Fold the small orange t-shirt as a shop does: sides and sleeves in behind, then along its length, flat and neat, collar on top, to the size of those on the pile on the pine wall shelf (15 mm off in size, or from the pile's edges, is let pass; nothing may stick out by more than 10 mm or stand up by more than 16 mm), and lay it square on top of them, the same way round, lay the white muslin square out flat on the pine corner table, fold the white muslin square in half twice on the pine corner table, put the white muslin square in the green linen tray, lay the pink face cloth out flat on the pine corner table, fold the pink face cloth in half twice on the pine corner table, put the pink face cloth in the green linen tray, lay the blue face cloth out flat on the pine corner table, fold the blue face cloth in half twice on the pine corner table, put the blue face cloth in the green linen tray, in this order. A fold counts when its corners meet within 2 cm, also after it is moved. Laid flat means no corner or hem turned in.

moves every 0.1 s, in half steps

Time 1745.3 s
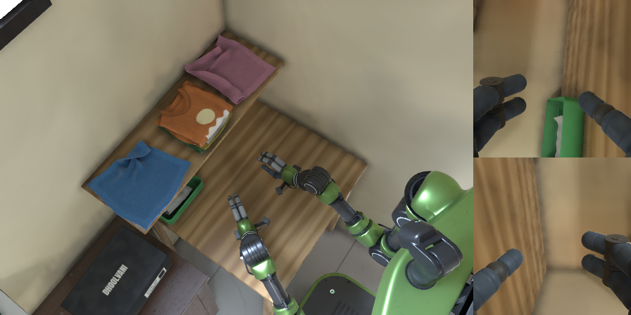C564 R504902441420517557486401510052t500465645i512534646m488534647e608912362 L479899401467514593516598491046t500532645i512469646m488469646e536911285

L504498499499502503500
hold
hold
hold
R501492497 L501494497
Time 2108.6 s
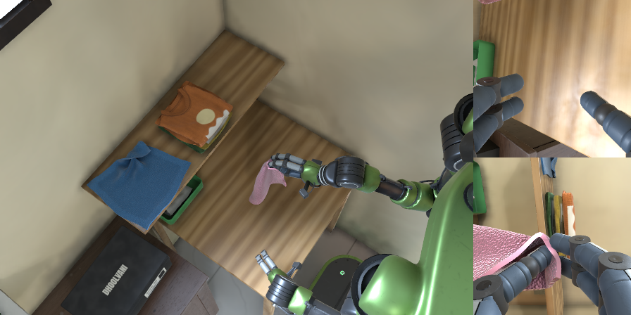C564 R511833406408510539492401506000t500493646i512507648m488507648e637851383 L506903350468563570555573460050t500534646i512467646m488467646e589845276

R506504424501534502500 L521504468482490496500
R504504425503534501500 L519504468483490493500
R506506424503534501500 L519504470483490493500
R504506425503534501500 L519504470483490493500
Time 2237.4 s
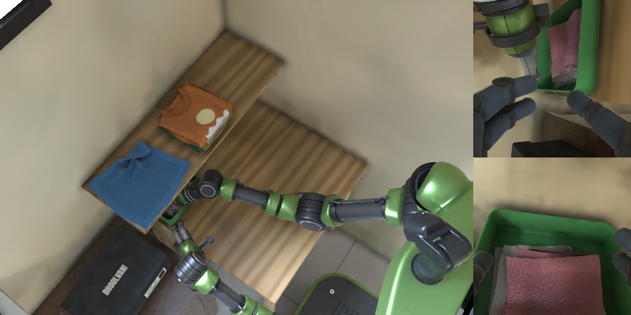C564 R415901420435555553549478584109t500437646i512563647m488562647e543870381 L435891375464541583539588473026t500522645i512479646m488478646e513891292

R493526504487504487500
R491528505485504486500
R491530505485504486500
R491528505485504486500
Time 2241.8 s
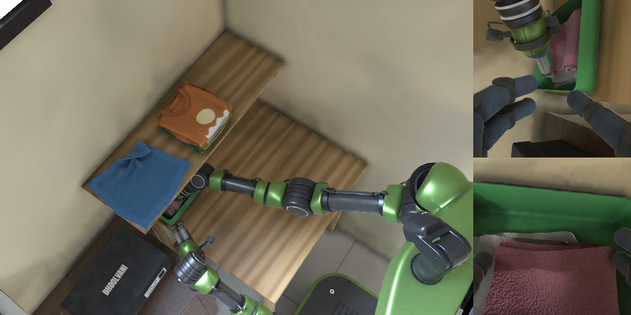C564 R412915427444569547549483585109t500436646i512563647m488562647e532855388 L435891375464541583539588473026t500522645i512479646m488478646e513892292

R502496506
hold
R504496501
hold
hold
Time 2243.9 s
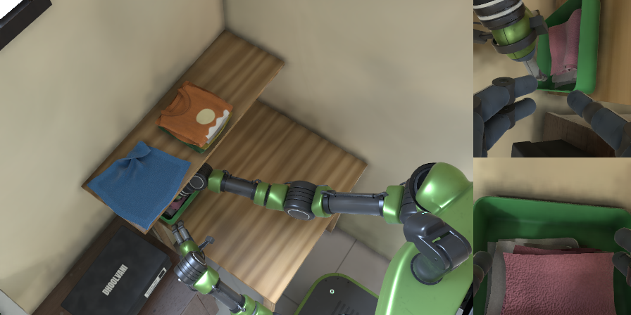C564 R411908424444568547549483585109t500436646i512563647m488562647e533858386 L435891375464541583539588473026t500522645i512479646m488478646e513892292

hold
hold
R517494488506504498500
R531492475511506496500
R545490464515508495500
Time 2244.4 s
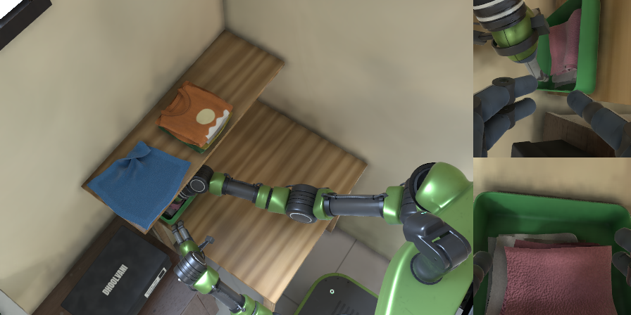C564 R413908422446568550551479584109t500436646i512563647m488562647e535860385 L435891375464541583539588473026t500522645i512479646m488478646e513892292

R548488460517508494500
R545494466
R542502473508504497500
R538510481
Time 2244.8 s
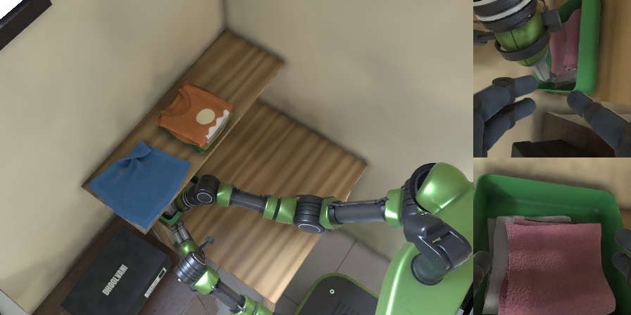C564 R420907417449566555552473581109t500436646i512563647m488562647e541870379 L435891375464541583539588473026t500522645i512479646m488478646e513892292

R534512482
R525512487
R516514492
R511516496
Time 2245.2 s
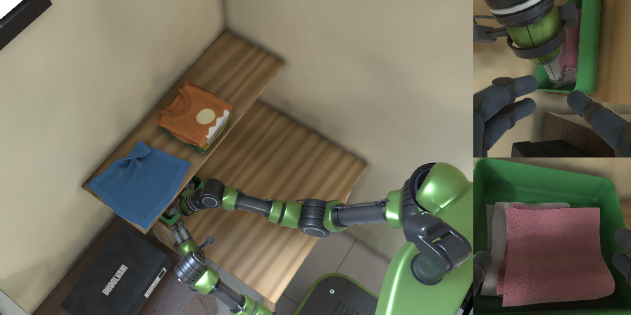C564 R423909415449565556553472580109t500436646i512563647m488562647e545874377 L435891375464541583539588473026t500522645i512479646m488478646e513892292

R508514497
R506510500
hold
hold
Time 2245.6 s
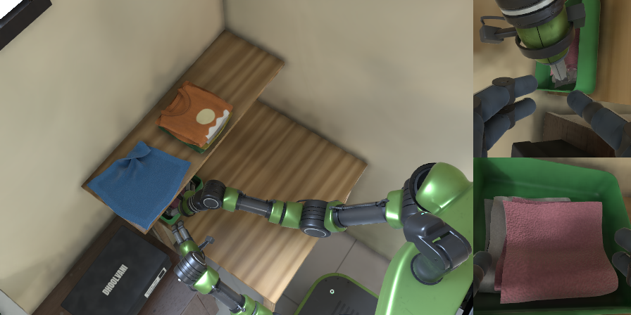C564 R424911415449565556553473580109t500436646i512563647m488562647e546875377 L435891375464541583539588473026t500522645i512479646m488478646e513892292

hold
R502498499
hold
hold
hold
R502498499
R500498500
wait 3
R504498501
R507498502
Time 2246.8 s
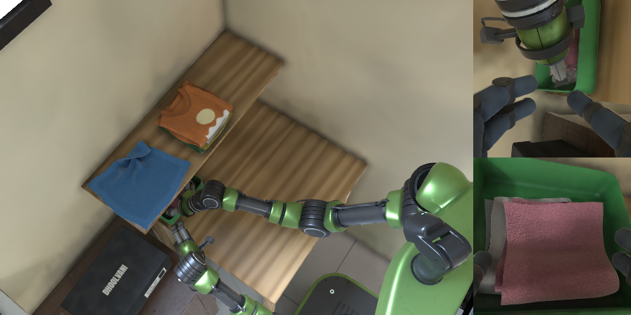C564 R424911415449565556553473580109t500436646i512563647m488562647e546874377 L435891375464541583539588473026t500522645i512479646m488478646e513892292

R510498503
R510498503
R511498502
R511498501
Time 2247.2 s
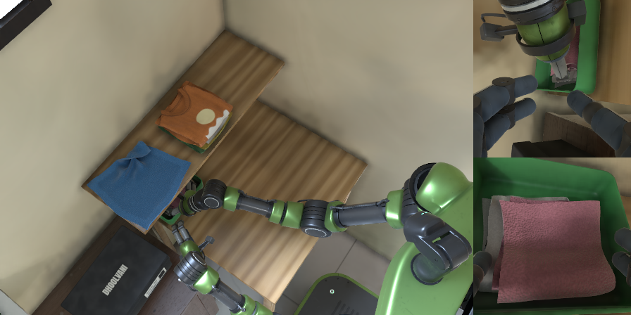C564 R425911415449565556553473580109t500436646i512563647m488562647e547875377 L435891375464541583539588473026t500522645i512479646m488478646e513892292

R513498500
R512498498
R515498499
R512496498
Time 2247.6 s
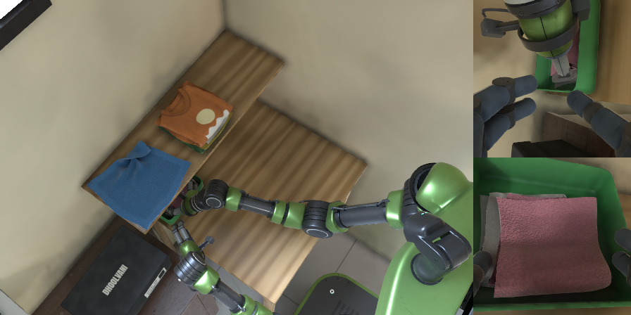C564 R426911415449565556553473580109t500436646i512563647m488562647e548877377 L435891375464541583539588473026t500522645i512479646m488478646e513892292

R510498499
hold
hold
hold
R504498499499502496500
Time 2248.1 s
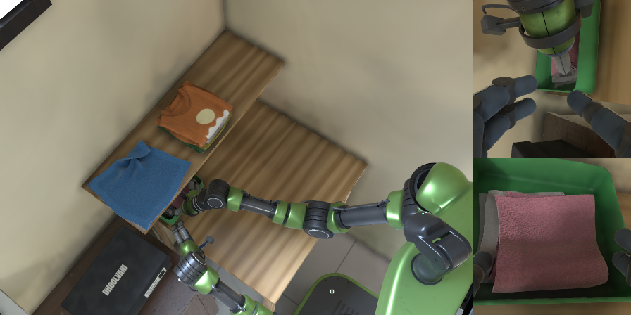C564 R427911415449565556553473580109t500436646i512563647m488562647e549877377 L435891375464541583539588473026t500522645i512479646m488478646e513892292

R506496498496502493500
R506496498495504491500
R506496498492504490500
R506496498492504490500
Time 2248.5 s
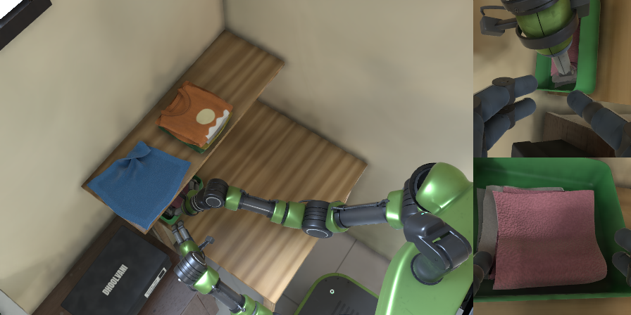C564 R428911415453569555553472580109t500436646i512563647m488562647e548876377 L435891375464541583539588473026t500522645i512479646m488478646e513892292

R506496498492504490500
R508498497494504489500
R508496497495504491500
R506496498496502493500
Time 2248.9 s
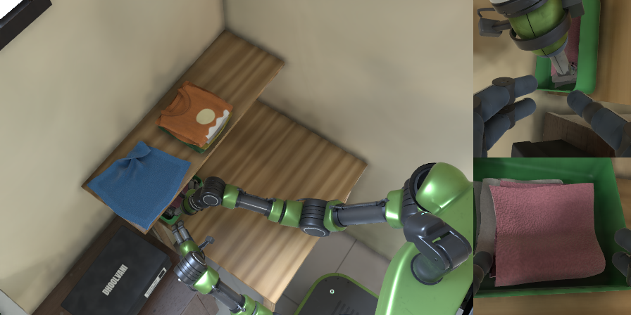C564 R429911414458573553553472580109t500436646i512563647m488562647e545874378 L435891375464541583539588473026t500522645i512479646m488478646e513892292

hold
hold
hold
hold
R501498496
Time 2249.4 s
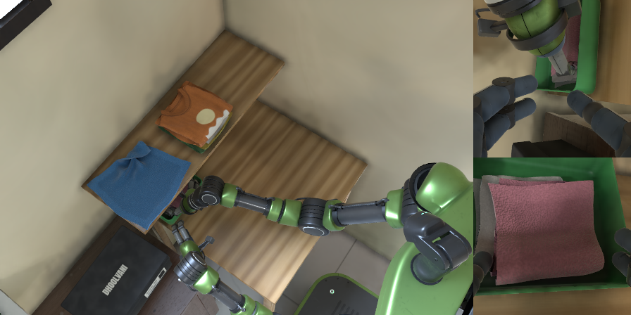C564 R429911414459575553553472580109t500436646i512563647m488562647e545873378 L435891375464541583539588473026t500522645i512479646m488478646e513892292

R497496492
R494496487
R492494488
R492490490
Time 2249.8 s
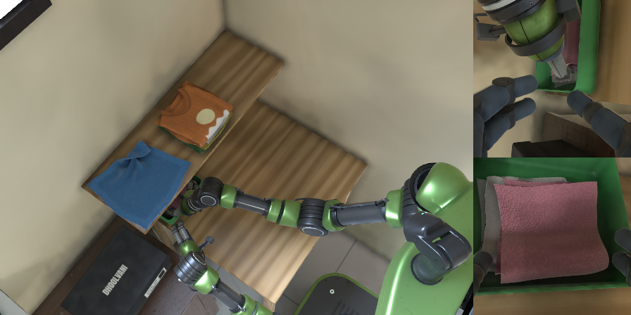C564 R428911413459575553553472580109t500436646i512563647m488562647e544873378 L435891375464541583539588473026t500522645i512479646m488478646e513892292

R492484496
R493480498
R494480500
R496484499
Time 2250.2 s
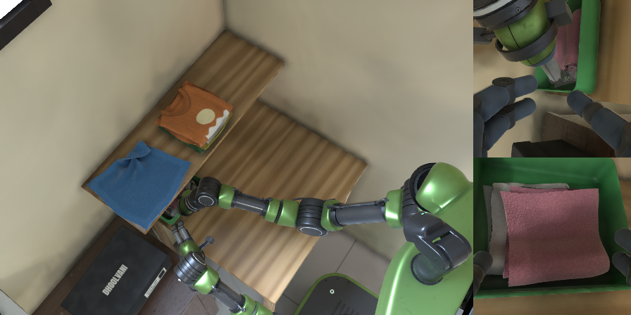C564 R426908412459575553553472580109t500436646i512563647m488562647e542871378 L435891375464541583539588473026t500522645i512479646m488478646e513892292

hold
hold
hold
hold
R492500509499496509500
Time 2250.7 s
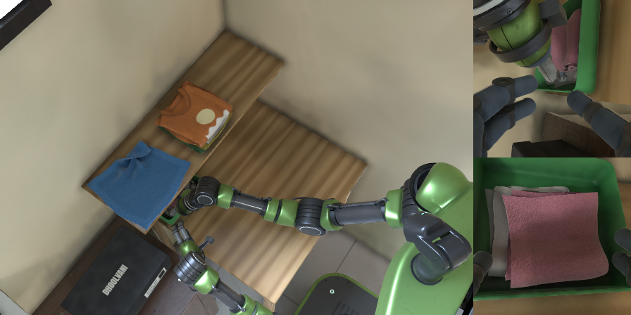C564 R426907412459575553553472580109t500436646i512563647m488562647e542871378 L435891375464541583539588473026t500522645i512479646m488478646e513892292

R480504517499490517500
R471508527500488523500
R467508528498486524500
R469508525498490520500
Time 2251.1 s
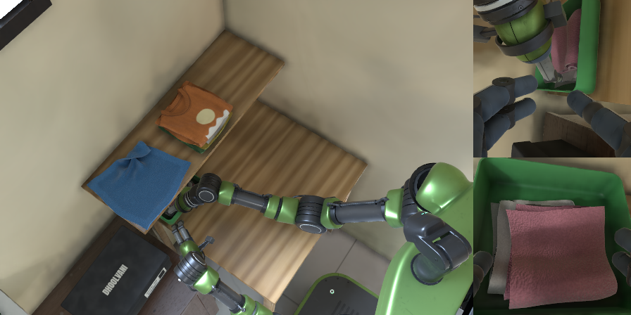C564 R421908415449571550551478583109t500436646i512563647m488562647e542871380 L435891375464541583539588473026t500522645i512479646m488478646e513892292

R474506522
R475506519
R476506517
R476506517
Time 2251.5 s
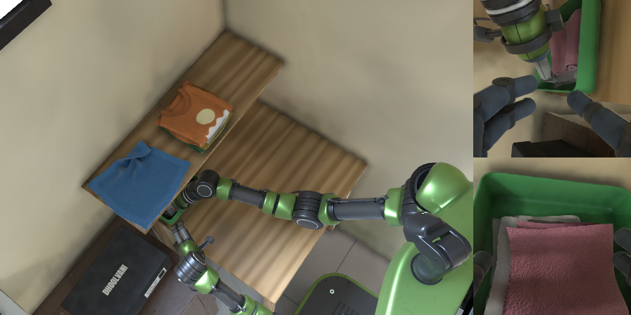C564 R417910418445568548550481585109t500436646i512563647m488562647e540867382 L435891375464541583539588473026t500522645i512479646m488478646e513892292

R478506516
R486510513
R492514509
R498516507
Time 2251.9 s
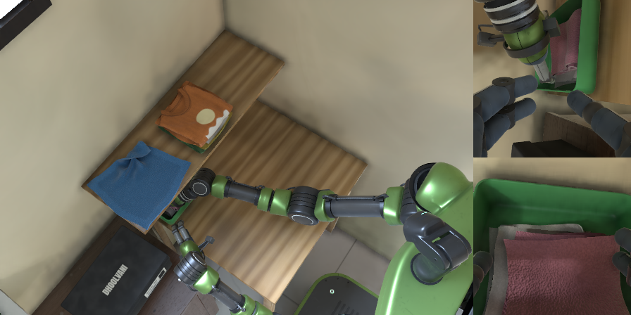C564 R414911421445568548550481585109t500436646i512563647m488562647e536862384 L435891375464541583539588473026t500522645i512479646m488478646e513892292

R499518504
hold
hold
hold
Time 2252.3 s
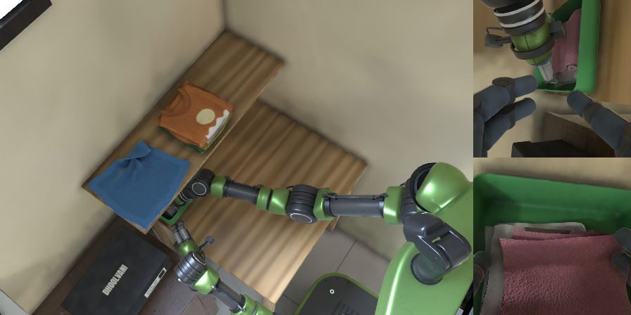C564 R413914421445568548550481585109t500436646i512563647m488562647e535861385 L435891375464541583539588473026t500522645i512479646m488478646e513892292

hold
hold
R505498502
R506498506
R508498510
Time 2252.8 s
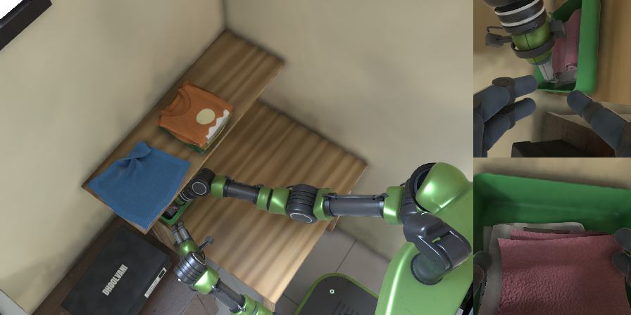C564 R413914422445568548550481585109t500436646i512563647m488562647e535861385 L435891375464541583539588473026t500522645i512479646m488478646e513892292

R508498512
R506498511
R502498512
R499496511
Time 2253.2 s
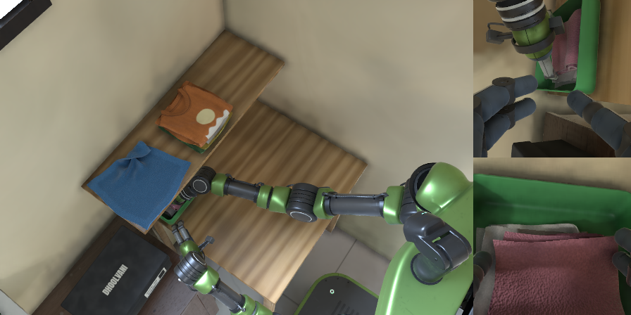C564 R413914424445568548550481585109t500436646i512563647m488562647e535861386 L435891375464541583539588473026t500522645i512479646m488478646e513892292

R498496511
R499498511
R497498510
R497496510
